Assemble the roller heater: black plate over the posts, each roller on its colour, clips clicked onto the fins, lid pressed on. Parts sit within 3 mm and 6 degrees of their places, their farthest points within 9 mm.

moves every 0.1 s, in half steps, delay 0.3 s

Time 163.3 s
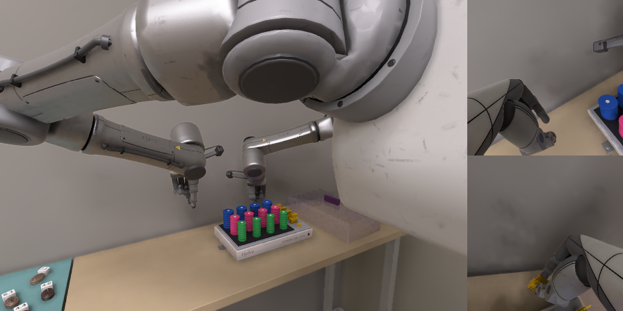C512 R518601487501600505522495597000t517539634i517562635m507547576r489543568e592517447 L465577435509600503547499412007t516466634i517432635m507453580r489457571e421500342

R567454437498468499500t501511496m500500497r500501497e591466516
R577478428498470499500t501511497m500500497r500501497e592482507
R581496423498474499500t501511497m500500497r500501498
R580502420498474499500t501511497m500501497
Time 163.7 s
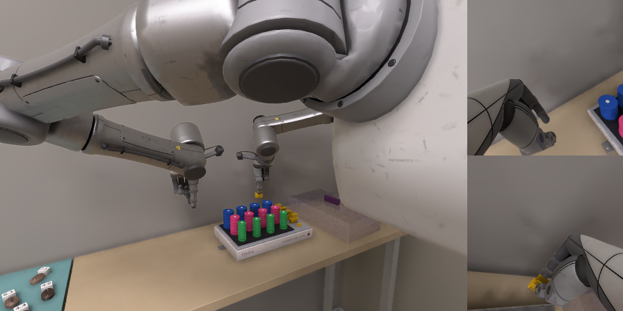C512 R523584481500600505502495600000t517539634i517562635m507547573r489544564e606505453 L465577435509600503547499412007t516466634i517432635m507453580r489457571e421500342

R580510420498474499500t501512497r500502499
R577518423498472499500t501511496
R566534434498472499500t501511496
R551546449498474499500t501511496
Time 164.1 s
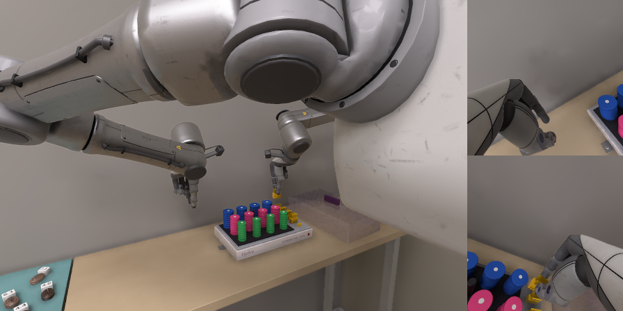C512 R539581467499600505482495598000t517539634i517562635m507548569r489545561e625501454 L466577435509600503547499412007t516466634i517432635m507453580r489457571e421500342

R531544472498482499500t500511497
R513532488498490499500t500511497
R504518495500494500500t500511497
Rt500512496
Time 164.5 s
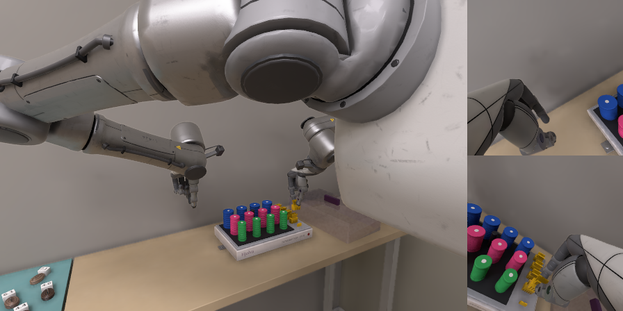C512 R552587453498600505463495593000t517539634i517562635m507549568r489547561e638502452 L466577435509600503547499412007t516466634i517432635m507453580r489457571e421501342

R501498498500500500500t500512496
Rt500512496
Rt500511496
Rt500511496
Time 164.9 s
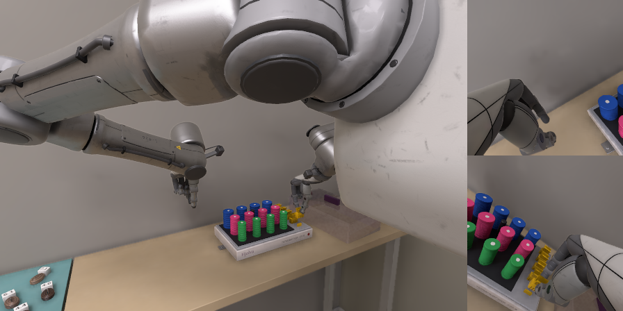C512 R553592452498600504458495591000t517539634i517562635m507549568r489547561e640504451 L465577435509600503547499412007t516466634i517432635m507453580r489457571e421501342

Rt500511496
R499498497t500511497
Rt500511497
R498498499t500511497
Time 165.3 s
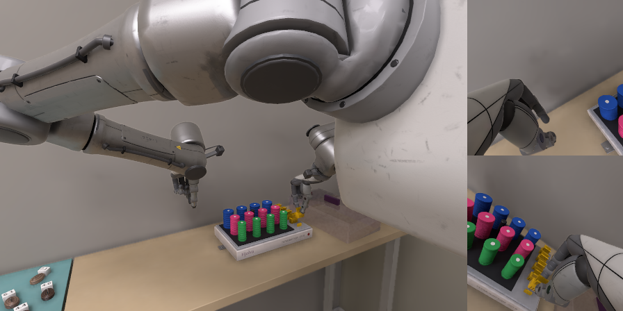C512 R553592452498600504459496591000t517539634i517562635m507549568r489547561e640504451 L466577435509600503547499412007t516466634i517432635m507453580r489457571e421501342

Rt500512496
Rt500512496
Rt500512496
R502504496t500511496
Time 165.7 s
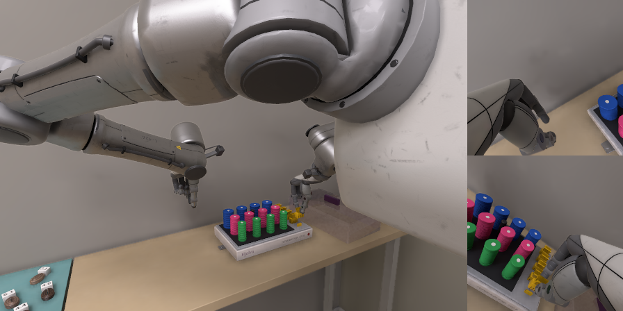C512 R553592452498600504459496591000t517539634i517562635m507549568r489547561e640504451 L466577435509600503547499412007t516466634i517432635m507453580r489457571e421501342

R502514496503500499500t500511496
R503524499504500500500t500511496
R503530499t500511497
R503528499t500511497
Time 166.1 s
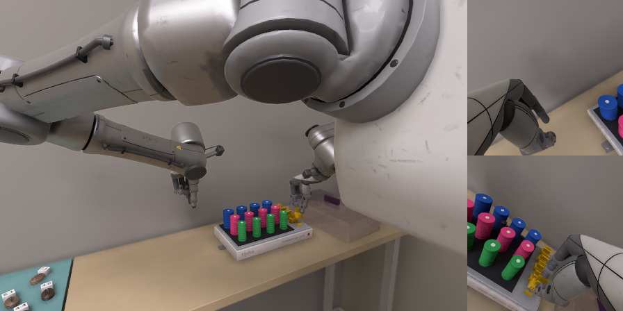C512 R553592452498600504459496591000t517539634i517562635m507549568r489547561e640504451 L465577435509600503547499412007t516466634i517432635m507453580r489457571e421501342

R501522498t500511497
R501514498t500512496
Rt500512496
Rt500512496
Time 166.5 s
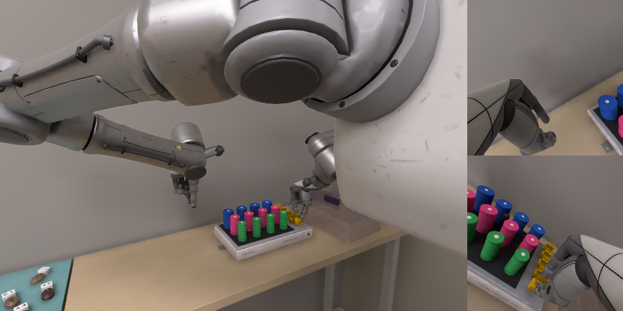C512 R553598452498600506459494591000t517539634i517562635m507549568r489547561e639508450 L465577435509600503547499412007t516466634i517432635m507453580r489457571e421501342

Rt500511496
Rt500511496
R501506498t501519493i503482493m500500501r500500501
R501518498t502529487i505472486
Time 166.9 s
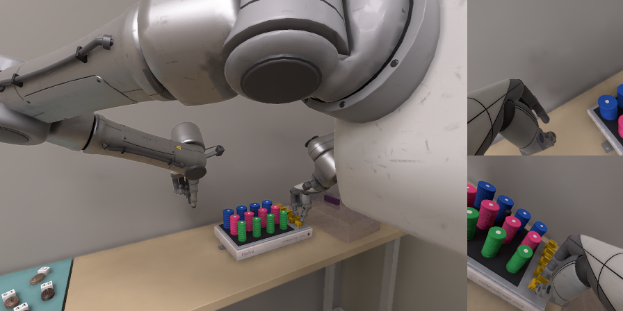C512 R553600452498600506459494591000t517539634i517562635m507549568r489547561e638510450 L465577435509600503547499412007t516466634i517432635m507453580r489457571e421501342

R501528498t503531486i506470485
R501538498t502531486r500500499
R501544498t503530487m500500499
R501544498t504530486
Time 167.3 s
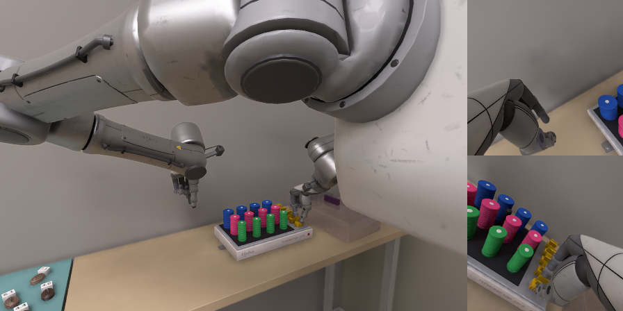C512 R553601452498600506459494591000t517540634i518561635m507549569r489547561e638510450 L466577435509600503547499412007t516466634i517432635m507453580r489457571e421500342

R500536500497500497500t504530486
R502520501t504530486
R502508501t504530487
R501498498t504530487
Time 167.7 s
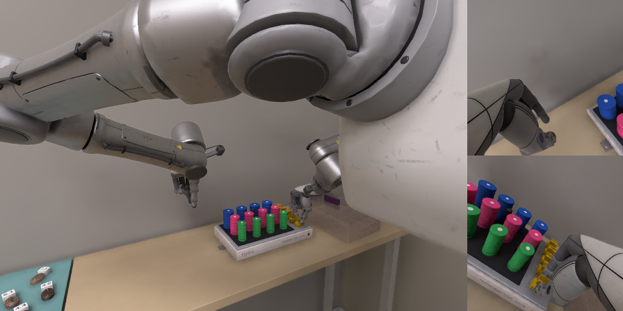C512 R553601452497600508459491591000t517540633i517560634m507549568r489547560e638512450 L466576434509600504547499412007t516466634i517432635m507453580r489457571e421501342

R501492498t504531486
Rt504531486
Rt504531486
Rt504531486
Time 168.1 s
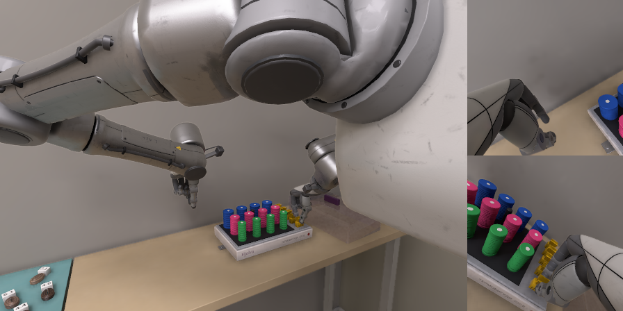C512 R553601452498600507459493591000t517540634i518560634m507549568r489547560e638511450 L465577435509600503547499412007t516466634i517432635m507453580r489457571e421501342

Rt504531486
R501496498t502516494i503485494
R501498498t500499500i500499500
R501500498i500501500
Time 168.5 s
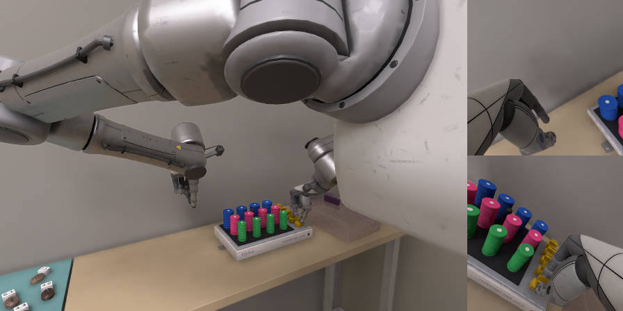C512 R553601452499600506459494591000t517540634i517560635m507549568r489547560e638510450 L465577435509600503547499412007t516466634i517432635m507453580r489457571e421500342

hold
Rt500500499i500501500
Ri500501500
R501496498t499497500i499504500
R501492498500502500500
R502482501500508500500i499504499
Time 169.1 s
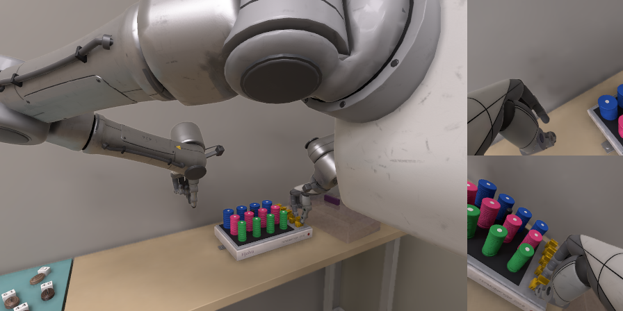C512 R553601452498600506459494591002t516537634i517562635m507549568r489547560e638510450 L465577435509600503547499412007t516466634i517432635m507453580r489457571e421500342

R502468501500520500500i499504500
R506460502498530499500
R507458503498538499500i500500501m500500502r500499503
R514462508498540499500m500497505r500498506
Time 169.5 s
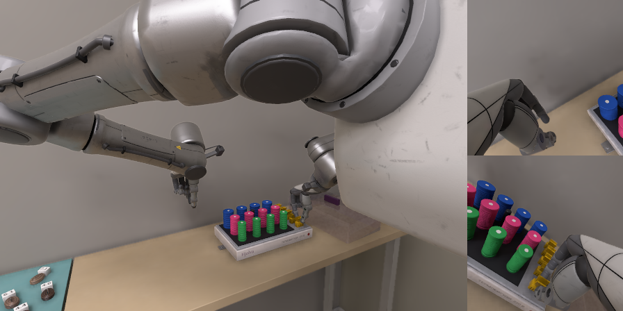C512 R553599452499600506461494592006t516535634i517565634m507549568r489547560e638510450 L466577435509600503547499412007t516466634i517432635m507453580r489457571e421501342

R519466512498540499500t500499500i500500501m500500506r500497507
R526472517498540499500m500500504r500498507
R528478520498542499500m499502505r500499505
R533484524500542500500
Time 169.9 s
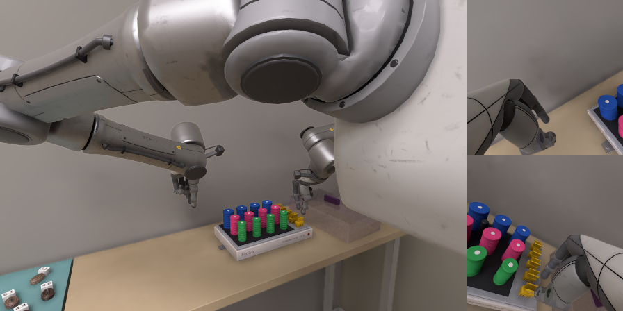C512 R555591453500600505484495599007t516534634i517567635m507548570r489545563e636509451 L465577435509600503547499412007t516466634i517432635m507453580r489457571e421501342

R538492529500540500500m500501504
R544496531498540499500r500500501
R547500532498540499500m500500502
R547500532499542502500
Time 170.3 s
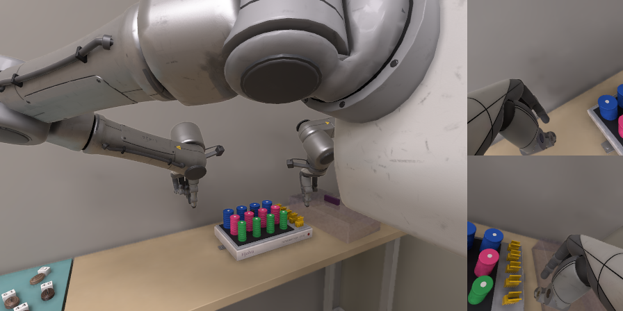C512 R560587458501600504513496599008t516534634i517568636m507548576r489543570e636508451 L465577435509600503547499412007t516466634i517432635m507453580r489457571e421501342

R547500532499542502500m500499501
R547500534500540500500m500499501
R547502534498540499500m500499501
R547500532498540499500e506488500
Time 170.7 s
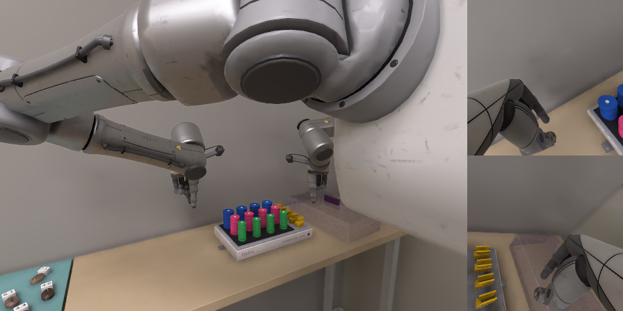C512 R569587464501600502541497591008t516534634i517567636m507548579r489543571e640509450 L465577435509600503547499412007t516466634i517432635m507453580r489457571e421501342

R547498534499540502500e506482502
R547498534501540503500
R545500532499540502500
R543500528500536500500
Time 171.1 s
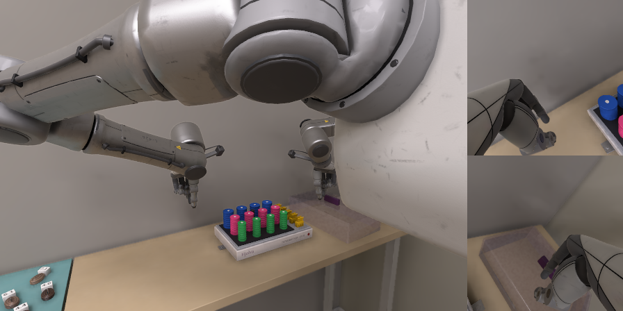C512 R579587471501600500565499576008t516534634i517567636m507547580r489543571e643509449 L465577435509600503547499412007t516466634i517432635m507453580r489457571e421500342

R532500522500528500500
R521498513500518500500
hold
hold
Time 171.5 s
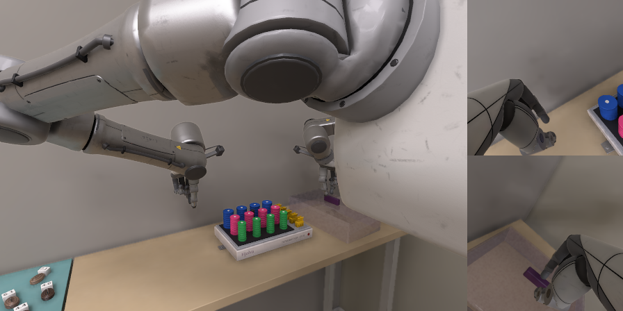C512 R588587478500600500584500555007t516534634i517567636m507547580r489543571e646507449 L466577435509600503547499412007t516466634i517432635m507453580r489457571e421500342

hold
hold
R501506498t500498500i500502499
R501516498t499497500i499504499
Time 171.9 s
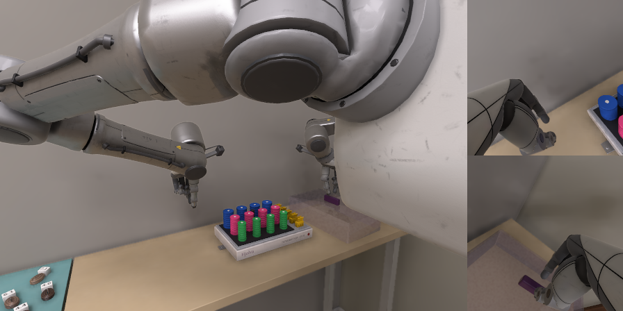C512 R590587480500600500588500548007t516534634i517567636m507547580r489543571e646507448 L466577435509600503547499412007t516466634i517432635m507453580r489457571e421500342

R501528498i499504500
R501534498
R502528496
R502518496
R499508497
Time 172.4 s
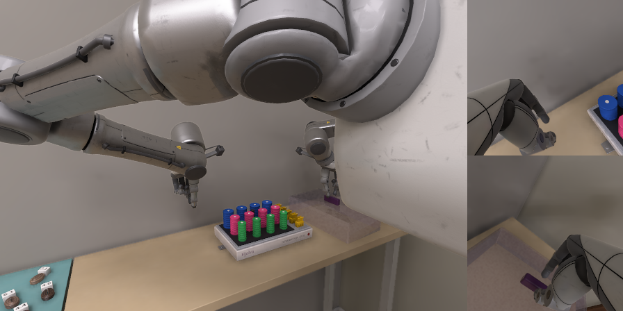C512 R590590480500600500588500548011t515531634i516570635m507547580r489543571e645509448 L466577435509600503547499412007t516466634i517432635m507453580r489457571e421500342

hold
R501498498
hold
hold
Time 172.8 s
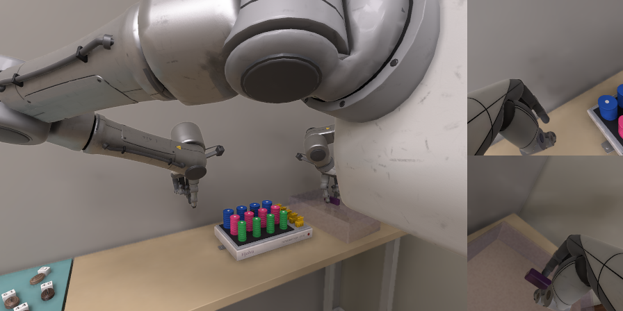C512 R590595480500600500588500548012t515531634i516571636m507547580r489543571e645512448 L466577435509600503547499412007t516466634i517432635m507453580r489457571e421500342

hold
R501500498t500503500i500496500
Rt501504500i501494500
Rt501504500
Rt501504500i501494500
Ri500499500
Rt501503500
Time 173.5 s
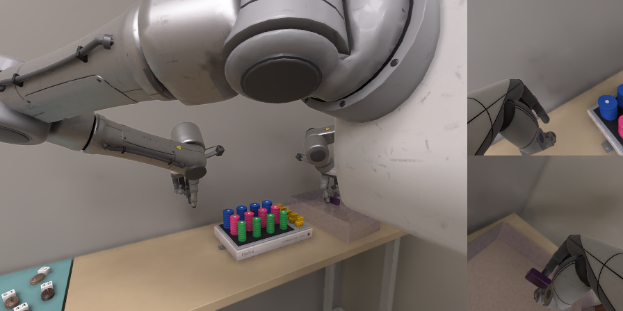C512 R590595480500600500588500548009t516533634i516568636m507547580r489543571e645512448 L466577435509600503547499412007t516466634i517432635m507453580r489457571e421500342

Rt500499500i500497499
Rt501511496i502485495m500500499r500500498
Rt502522491i505474489m500500496r500500497
Rt503531487i506469485r500500497
R501488498500498500500t503530487m500500497r500500497
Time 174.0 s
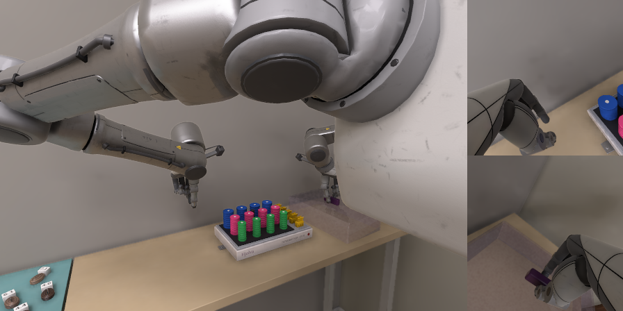C512 R590595480500600500588500548004t516536634i517566636m507547580r489543571e645512448 L466577435509600503547499412007t516466634i517432635m507453580r489457571e421500342

R501474498500494500500t503530487m500500497r500500497
R501448498500482500500t503530487m500500497r500500497
R499426497500472500500t503530487m500500497r500501497
R498412495500464500500t503529487m500500497r500501497
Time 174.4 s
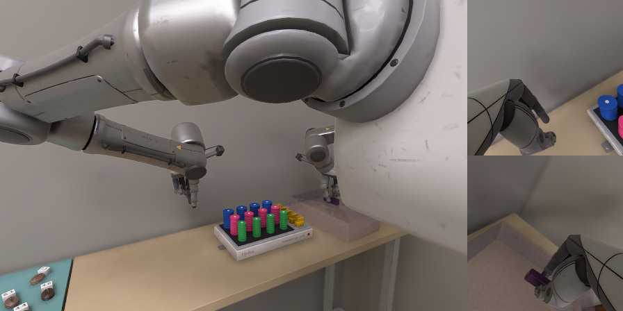C512 R590595480500600500587500549001t516537634i517562635m507547576r489543568e645511448 L466577435509600503547499412007t516466634i517432635m507453580r489457571e421500342

R494410493500460500500t503530487m500500497r500501497
R482420491500458500500t503529487m500500497r500501497
R470434488500458500500t503529487m500500497
R456450482500458500500t503529487m500501497r500501498
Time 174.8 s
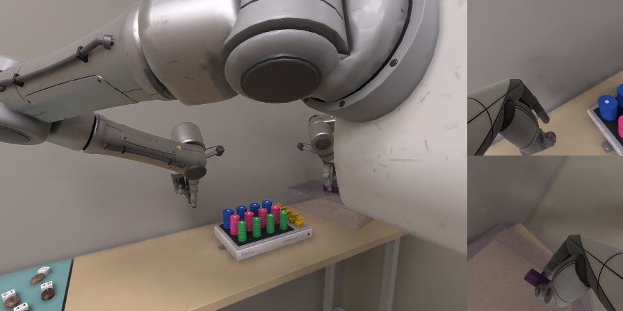C512 R590582480500600500578500563001t516537633i518562635m507548573r489544564e650502448 L466577435509600503547499412007t516466634i517432635m507453580r489457571e421500342

R441464476500460500500t503529487r500502499
R426480470500460500500t503529487
R417490466500458500500t503529487
R413498464500458500500t503529487
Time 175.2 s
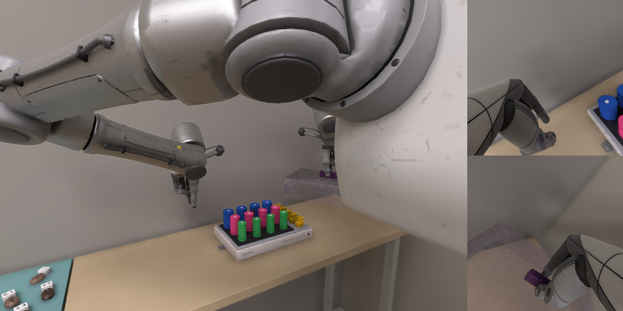C512 R585569478500600500555500583001t516538633i518562635m507548569r489545561e653493448 L466577435509600503547499412007t516466634i517432635m507453580r489457571e421500342

R411498464499458502500t503529487
R409498463499458502500t503529487
R411498464499458502500t503529487
R409498463500458500500t503529487
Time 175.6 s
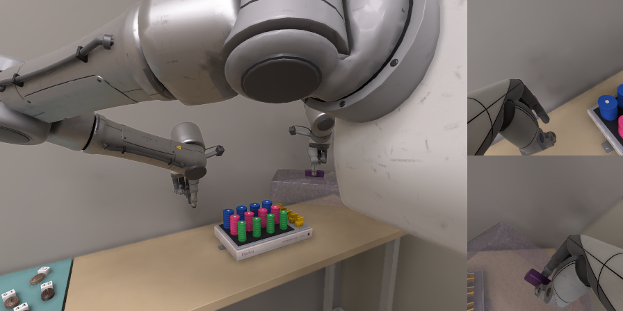C512 R568567472501600500529499596002t516538633i518562635m507549568r489547560e644492451 L466577435509600503547499412007t516466634i517432635m507453580r489457571e421500342

R411500464500458500500t503529487
R410498466501460503500t503529487
R413498464499460502500t503529487
R416498463499460502500t503529487
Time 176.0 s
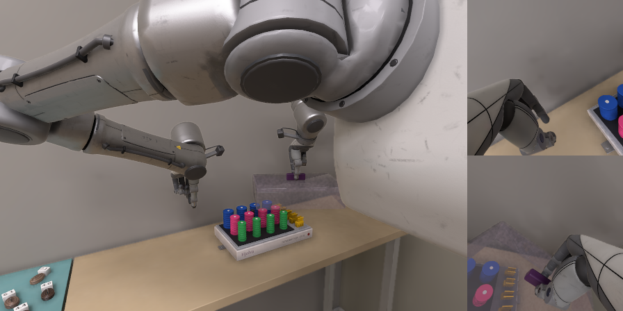C512 R550567465501600500499500600002t516538633i518562635m507549568r489547560e633494454 L466577435509600503547499412007t516466634i517432635m507453580r489457571e421500342

R420498467499462502500t503529487
R440498473499470502500t503529487e461512499
R461496484499480502500t503529487
R484498491t503529487
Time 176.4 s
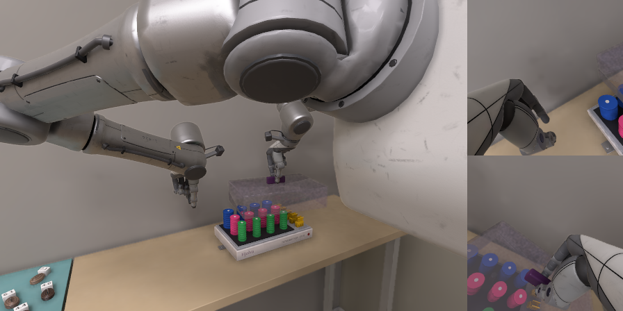C512 R531567458501600500471500596002t516538633i518562635m507549568r489547560e621495455 L465577435509600503547499412007t516466634i517432635m507453580r489457571e421500342

R497496497t503529487
Rt503529487
Rt503529487
R503498499t503529487
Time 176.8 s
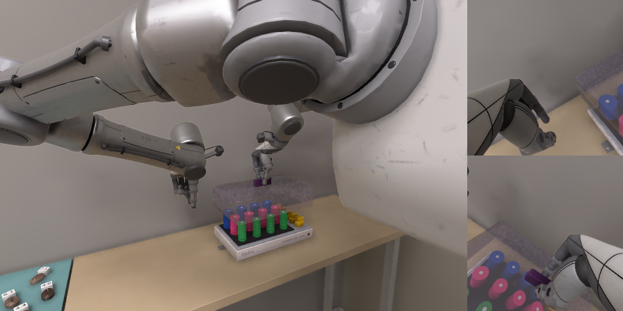C512 R522567454501600500456500590002t516538633i518562635m507549568r489547560e615496455 L465577435509600503547499412007t516466634i517432635m507453580r489457571e421501342

Rt503529487
Rt503529487
R504498500t503529487
Rt503529487
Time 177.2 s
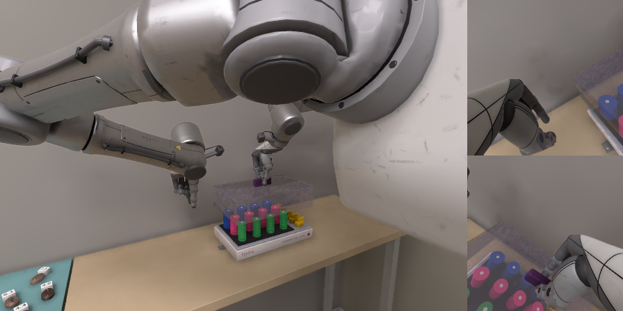C512 R522567454500600500456500590002t516538633i518562635m507549568r489547560e615496455 L465577435509600503547499412007t516466634i517432635m507453580r489457571e421501342

Rt503529487
Rt503529487
Rt503529487
R502502496502500501500t503529487
